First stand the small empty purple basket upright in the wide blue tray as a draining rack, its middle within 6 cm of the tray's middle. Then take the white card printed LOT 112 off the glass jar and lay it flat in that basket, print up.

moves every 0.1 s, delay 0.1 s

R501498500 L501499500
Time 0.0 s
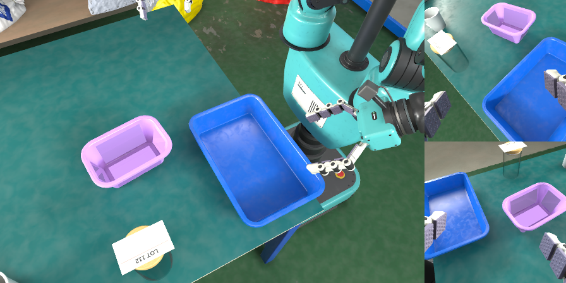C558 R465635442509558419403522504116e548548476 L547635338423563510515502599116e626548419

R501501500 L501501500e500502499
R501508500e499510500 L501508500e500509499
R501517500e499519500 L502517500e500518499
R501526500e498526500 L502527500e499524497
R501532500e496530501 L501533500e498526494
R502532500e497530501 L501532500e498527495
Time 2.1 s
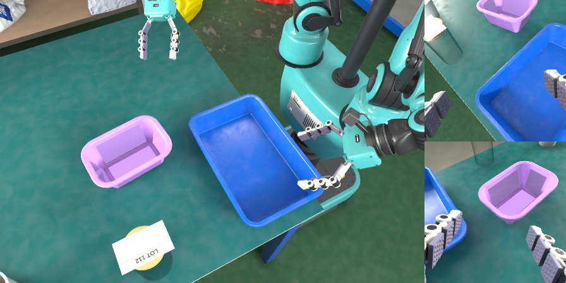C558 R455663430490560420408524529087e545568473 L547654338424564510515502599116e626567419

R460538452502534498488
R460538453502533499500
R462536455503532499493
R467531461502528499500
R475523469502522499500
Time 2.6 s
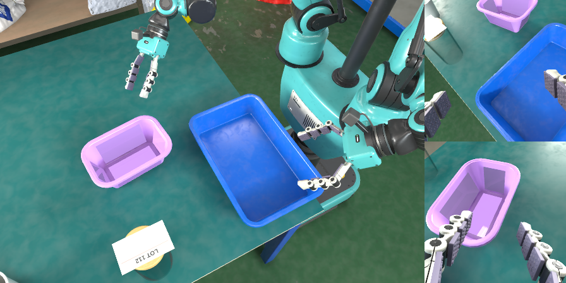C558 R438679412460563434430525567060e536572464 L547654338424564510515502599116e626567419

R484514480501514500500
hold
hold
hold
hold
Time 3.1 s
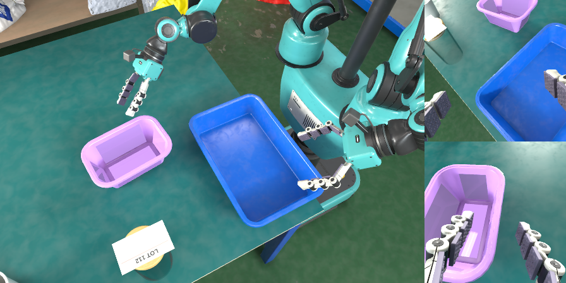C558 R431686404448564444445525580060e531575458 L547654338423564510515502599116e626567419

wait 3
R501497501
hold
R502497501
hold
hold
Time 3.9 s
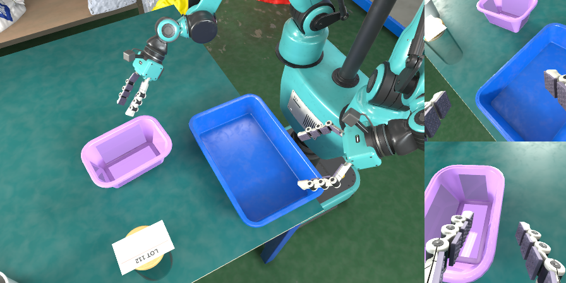C558 R431685404448564444445525580060e532575458 L547654338423564510515502599116e626567419

R501498500
hold
R500500499
R495507495
R490517489500500500494
R483527482
R479535476499500500486
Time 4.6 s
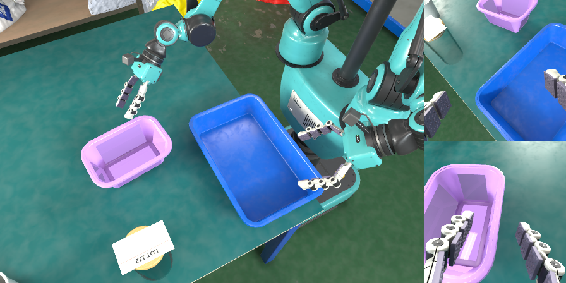C558 R430688402448564444445525580060e529577457 L547654338423564510515502599116e626567419

R478537474
R480536475
R484530479
R487524483
R492515489
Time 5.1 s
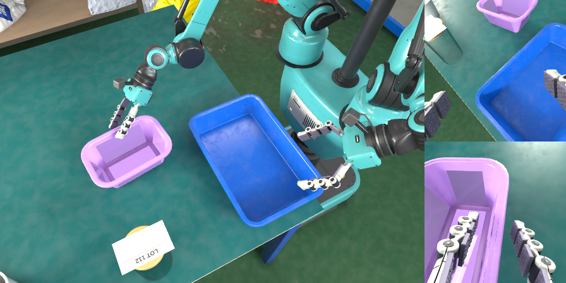C558 R421703392448564443445526580046e516589450 L547654338424564510515502599116e626567419

hold
hold
R501499500500500500460
R501499500500500500460
R501499500500500500460
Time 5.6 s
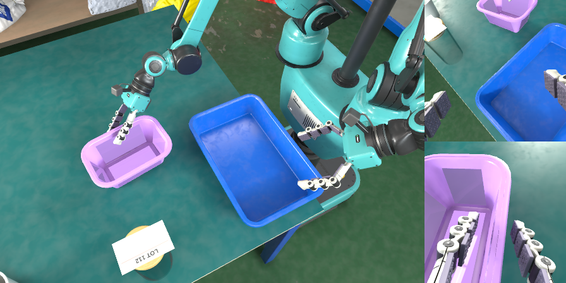C558 R420706390448564444445525580046e513592448 L547654338423564510515502599116e626567419

R501498500500500500464
R501498500
hold
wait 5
R504485500501499500500
R508471499501498500500
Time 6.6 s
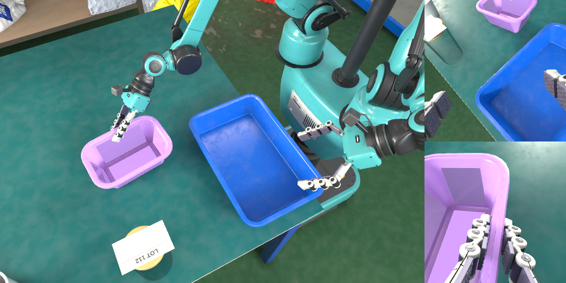C558 R420706390448564443445526579014e513592448 L547654338423564510515502599116e626567419

R514452496500496500500
R521441494499493500500
R531439492499488500500
R540444489499483500500
R547456487499479501500
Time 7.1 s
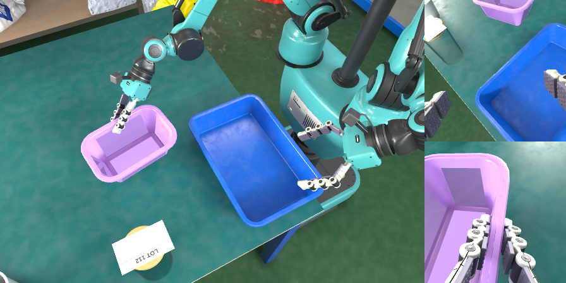C558 R425690389452565441440525576014e524581451 L547654338423564510515502599116e626567419

R552469486499476501500
R554482485499475500500
R554491485499474500500
R554496485499474500500
R554499486499473499500
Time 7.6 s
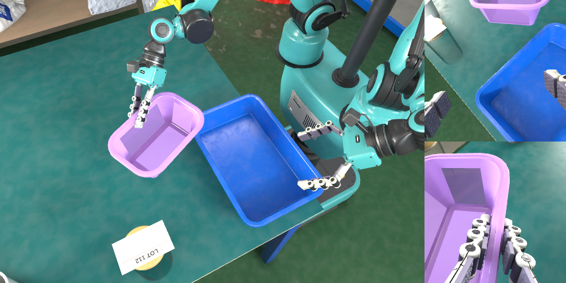C558 R445678383472565429420525554014e535573455 L547654338423564510515502599116e626567419

R555500486499473499500
R555500486500474499500
R555500486500474500500
R555500486500474500500
R554501487500474500500
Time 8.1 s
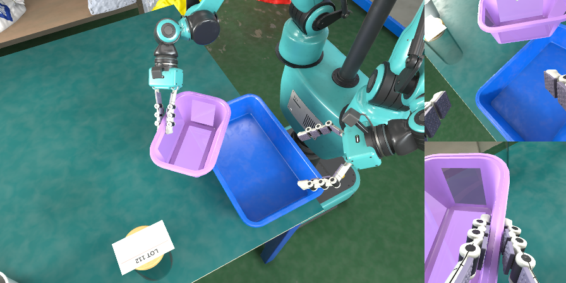C558 R464678378496564424407525526014e537572454 L547654338423564510515502599116e626567419

R554501487500474499500
R554501487500474499500
R554501487500474499500
R554501487499474499500
R554501487499474499500
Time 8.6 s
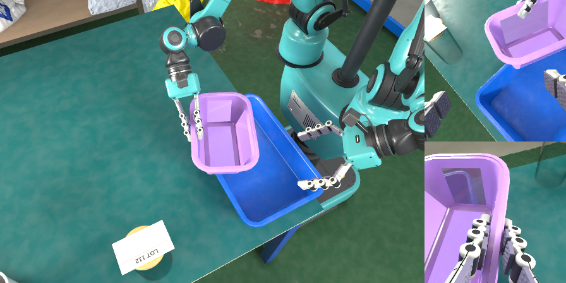C558 R487679372524565428404525490014e539572451 L547654338423564510515502599116e626567419

R553501488500474499500
R551500488500475500500
R543500490500479500500
R534499492500483500500
R522499496
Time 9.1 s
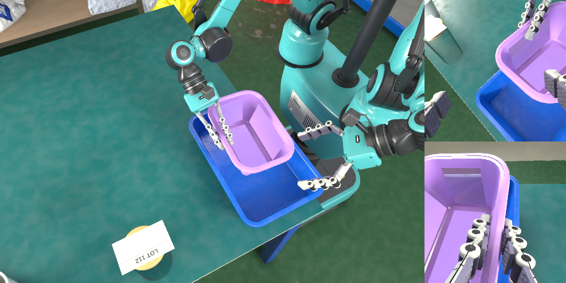C558 R505680367545565439412525461014e540573446 L547654338423564510515502599116e626567419

R512499499500494499500
hold
hold
hold
R501509500
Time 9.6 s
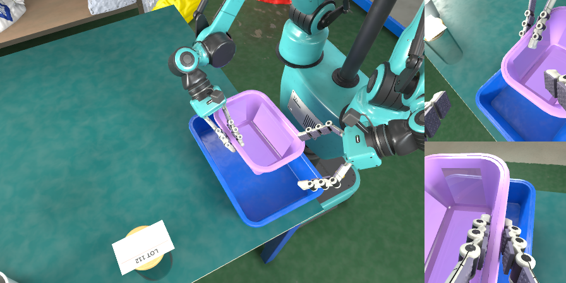C558 R512680365553564445417525450014e540574444 L547654338423564510515502599116e626567419

R501521500
R501536500
R501546501
R502549501
R502547502500499501500
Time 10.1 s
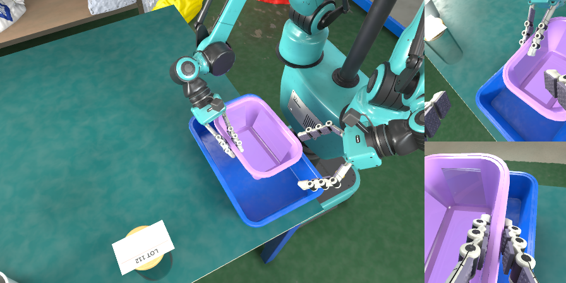C558 R513689365553564444417525450014e534579440 L547654338423564510515502599116e626567419

R502538502
R501528501
R501516501
R501507501501500500531
hold
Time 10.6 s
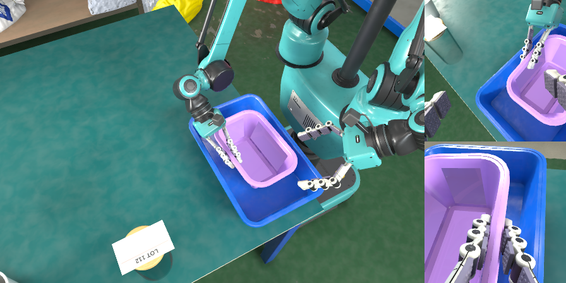C558 R513705365553564445417525449014e525588434 L547654338423564510515502599116e626567419

hold
hold
hold
hold
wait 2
R496487502
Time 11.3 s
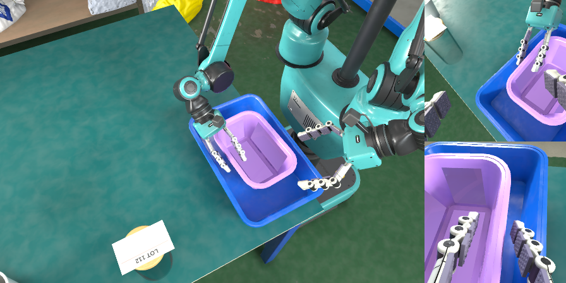C558 R513705366553564445417525450045e525588433 L547654338423564510515502599116e626567419

R491474504
R484458506499500501500
R479447505499501503500
R475444496499502510500
R472446484499504517500
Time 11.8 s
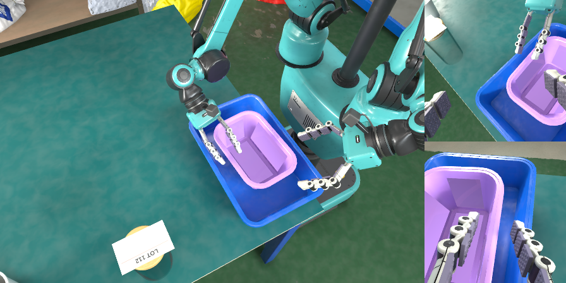C558 R508693367552565445417524450045e530582439 L547654338423564510515502599116e626567419

R473457471498506525500
R474468462498508531495
R476478457498508534500
R477483455498509536500
R478484454497509537500
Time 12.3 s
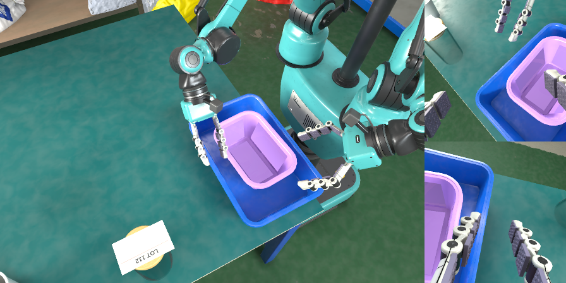C558 R497679355522578441410493457040e545571445 L547654338423564510515502599116e626567419

R478484453497509537494
R478484453497508537500
R479484453497508537500
R479484453497508537500
R480483453497508537492
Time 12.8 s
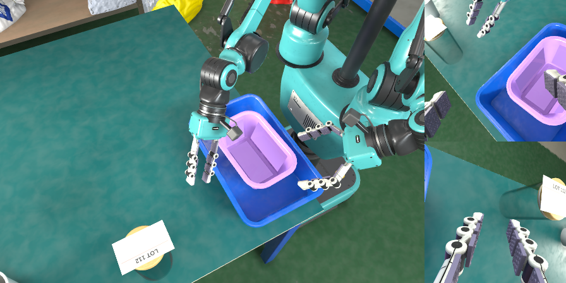C558 R488674336477576440420450467034e554569443 L547654338424564510515502599116e626567419

R481483454497508536500
R482483456497507535500
R485485462497506530500
R489487469497504524500
R494491481498503515500
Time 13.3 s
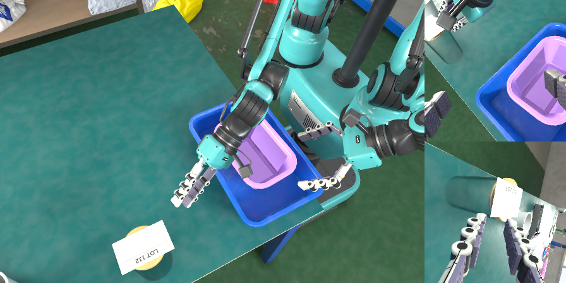C558 R481670321443558442445420475026e556574431 L547654338424564510515502599116e626567419

R498494490
hold
hold
hold
hold
R496507498
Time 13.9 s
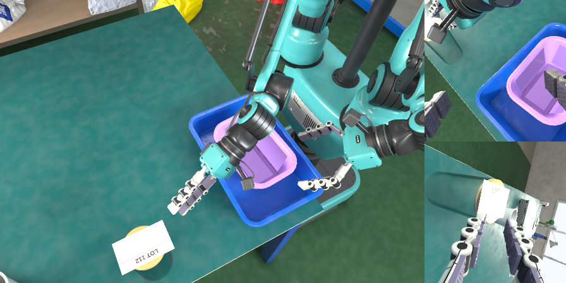C558 R479668316434549443455413477026e556576426 L547654338423564510515502599116e626567419

R491516496
R484526492
R481531489
R480529487
R480524486
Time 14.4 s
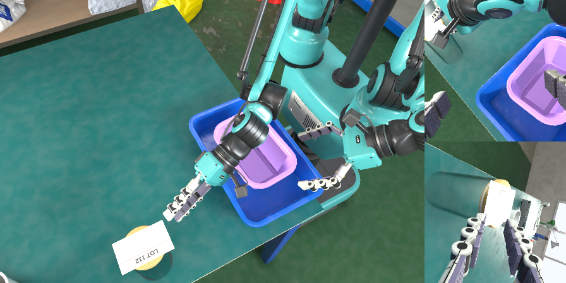C558 R475675313434549443455413477026e552581421 L547654338423564510515502599116e626567419

R483516487
R486510489
R491498493
R494486497
R496475499
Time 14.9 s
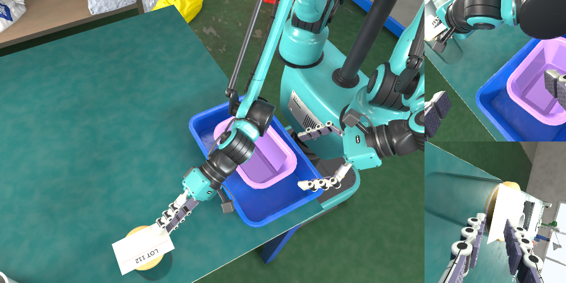C558 R468682308434549443455413477026e547588414 L547654338423564510515502599116e626567419

R496468499
R495467498
R494469498
R495477499499499501500
hold
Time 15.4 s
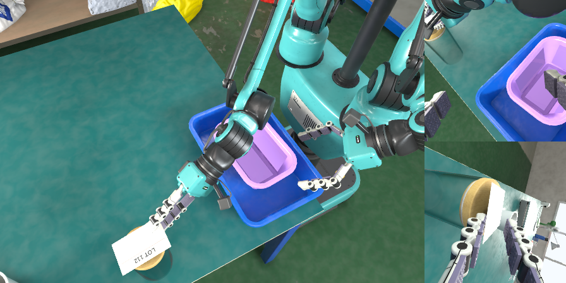C558 R466672307434549443455414477026e549584418 L547654338423563510515502599116e626567419

hold
R500497501500500501474
hold
hold
hold
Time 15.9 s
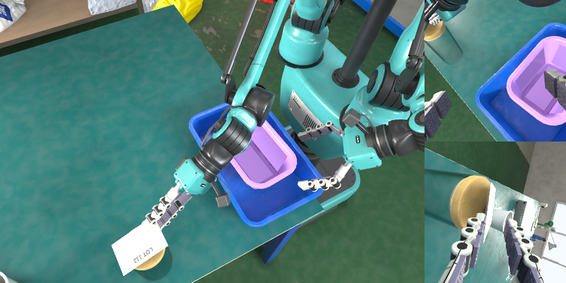C558 R466669307434549443456413477026e549583420 L547654338423564510515502599116e626567419

hold
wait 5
R500498502
hold
hold
R503484505
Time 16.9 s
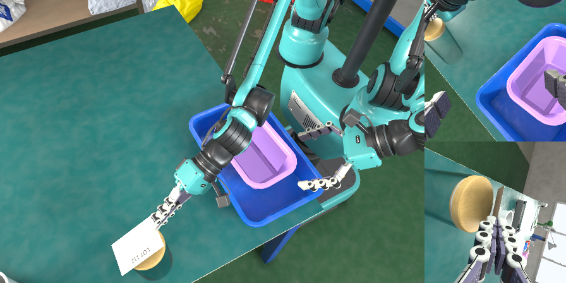C558 R466669307434549443456413477000e549583420 L547654338423564510515502599116e626567419

R506470510500499500500
R513456520500495499500
R520449530501490499500
R526447539501484499500
R531448544502481500500
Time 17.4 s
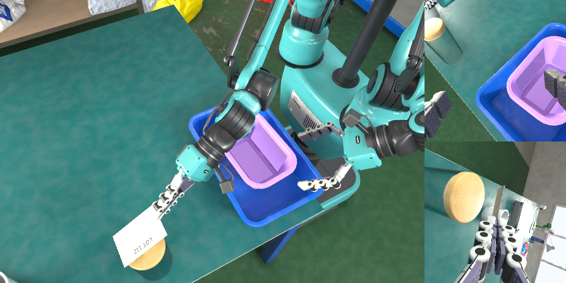C558 R469658311437550440456414474000e553576428 L547654338423563510515502599116e626567419

R533450548502479500500
R534451549502478500500
R535452550502478499500
R535453550502477499500
R536458550503476499500
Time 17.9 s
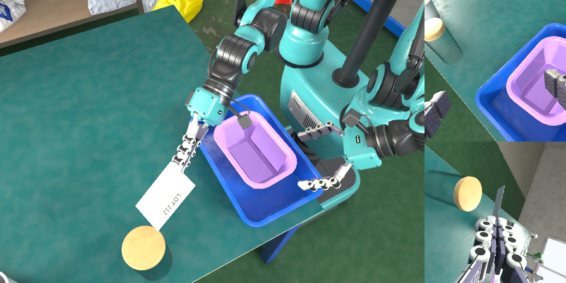C558 R481639329455553428464415460000e565564454 L547654338423563510515502599116e626567419

R535464548503474499500
R534475546503474499500
R532485543502473499500
R529497539502473499500
R527508536503473499500
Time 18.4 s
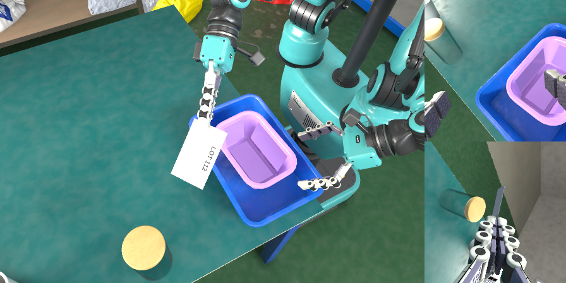C558 R494627348482557420478418447000e578562472 L547654338423563510515502599116e626567419

R524521532503473499500
R521533529504473499500
R518545525504474499500
R516554522504474498500
R515561521505474498500
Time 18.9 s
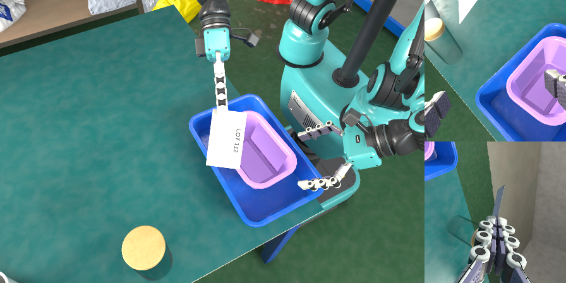C558 R503633359508560420496420440000e576562470 L547654338423564510515502599116e626567419

R515563522505473499500
R517563526505473499500
R520560531505473499500
R525554538505474499500
R528547543505476499500
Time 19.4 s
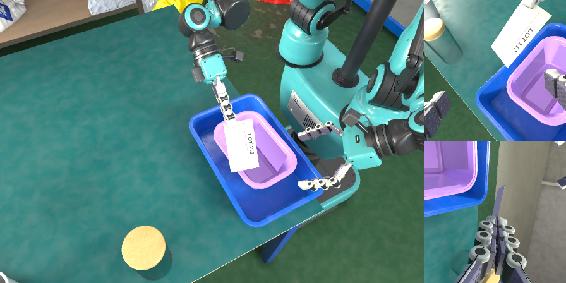C558 R510659369538563432518423439000e558565459 L547654338423564510515502599116e626567419

R528536542504479499500
R524525537504484499500
R516514525
R509507514502494500500
hold
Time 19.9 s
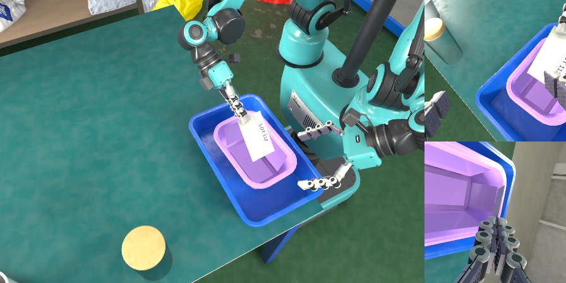C558 R518673383554565446532425442000e550567455 L547654338423564510515502599116e626567419

hold
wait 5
R501499500
hold
hold
R502512498
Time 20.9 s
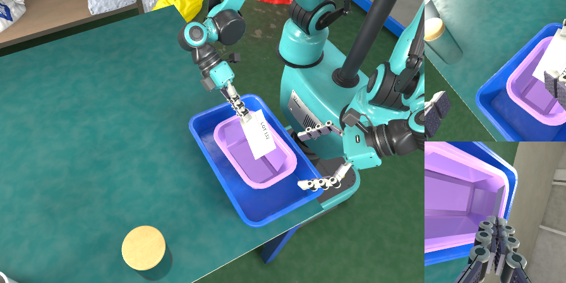C558 R520674385556565449534426443000e550567455 L547654338423564510515502599116e626567419

R503526495
R505544491
R506555489
R506558489
R506555491
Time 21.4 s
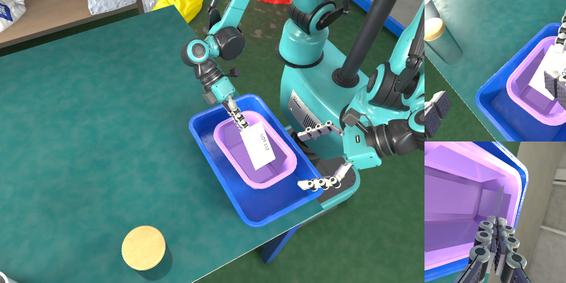C558 R521688382556565448534425443000e541572449 L547654338423564510515502599116e626567419

R505545494
R504534496
R503521498
R502510500500500501511
hold
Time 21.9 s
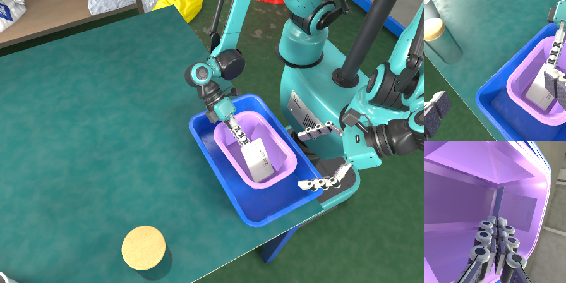C558 R523704379556565449534425443000e528583439 L547654338423564510515502599116e626567419

hold
hold
R500499501
R499502502503500502500
R498506503505500503500
R498509505507500504500
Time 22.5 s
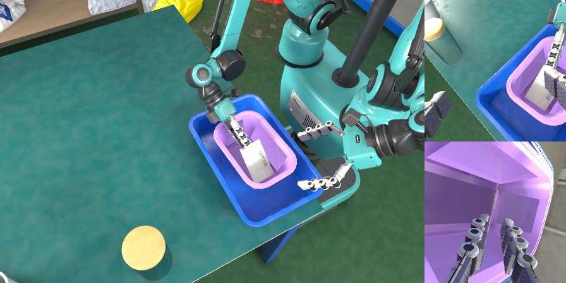C558 R523705379555566449535426443017e527584438 L547654338423564510515502599116e626567419

R497511505508500505500
R497512506509500506500
R497511505509500506500
R498510505509500506500
R498509505509500506500
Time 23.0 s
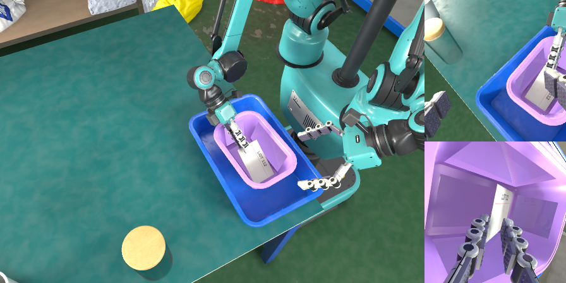C558 R522709381551573455539434436017e529583437 L547654338423564510515502599116e626567419

R498509504509500506500
R499508504509500506500
R499508504510500506500
R499508504510500506500
R499508504509500506500
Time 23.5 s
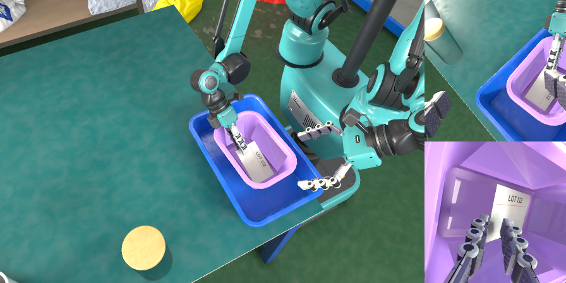C558 R521713382545583466544447428017e532582435 L547654338423564510515502599116e626567419

R498507504509500506500
R499507503508500506500
R499506503508500505500
hold
hold
